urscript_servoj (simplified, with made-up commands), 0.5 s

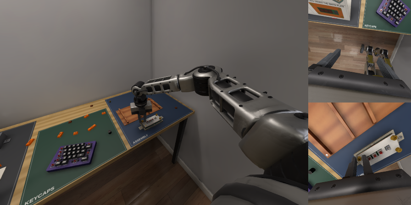R joints 90 30 -110 72 -84 71 56, 535 -191 859, 0 0 -100, -26 -97 0, 18. L joints 0 115 16 129 -61 87 -139, 297 313 1080, 0 0 -100, 0 -100 0, 110. Torso joints 412. Base. Head -29 36. Camera 117 -42 1301, 71 -39 -58, -48 -88 0
right: servoj([1.5744, 0.5248, -1.9230, 1.2639, -1.4583, 1.2413, 0.9806])
right: rq_move(214)
left: servoj([0.0075, 2.0029, 0.2849, 2.2439, -1.0579, 1.5141, -2.4198])
left: rq_move(0)
set_torso([0.412])
set_base([0.000, 0.000, 0.0000])
set_head([-0.4993, 0.6211])

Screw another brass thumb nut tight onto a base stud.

right: servoj([1.5457, 0.5352, -1.8717, 1.2683, -1.4993, 1.2658, -0.1904])
set_head([-0.4977, 0.6209])
